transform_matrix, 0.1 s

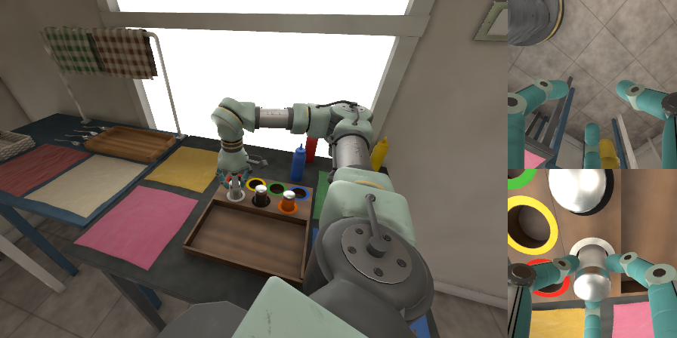R 400 -436 72, 0 0 -100, 30 95 0, 33, tips 0 -24 146, 21 12 147, -22 13 146. L 419 301 199, 0 0 -100, 0 100 0, 58, tips 0 37 146, 32 -19 147, -32 -19 147. Base. Head -55 38. Camera 74 -71 525, 45 -65 -62, -82 -57 0
right matrix: -0.954 0.300 0.001 0.400 0.300 0.954 0.001 -0.436 0.000 0.001 -1.000 0.072; gripper: 0.033; thumb: 0.000 -0.024 0.146; index: 0.021 0.012 0.147; middle: -0.022 0.013 0.146
left matrix: -1.000 -0.003 -0.002 0.419 -0.003 1.000 0.004 0.301 0.002 0.004 -1.000 0.199; gripper: 0.058; thumb: 0.000 0.037 0.146; index: 0.032 -0.019 0.147; middle: -0.032 -0.019 0.147
base: 0.000 0.000 0.000
head: -0.959 0.662

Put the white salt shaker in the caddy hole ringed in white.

right matrix: -0.954 0.300 0.000 0.401 0.300 0.954 0.001 -0.436 0.000 0.001 -1.000 0.071; gripper: 0.037; thumb: 0.000 -0.026 0.146; index: 0.023 0.013 0.147; middle: -0.025 0.014 0.146
left matrix: -1.000 -0.004 -0.002 0.420 -0.004 1.000 0.004 0.301 0.002 0.004 -1.000 0.199; index: 0.032 -0.019 0.146
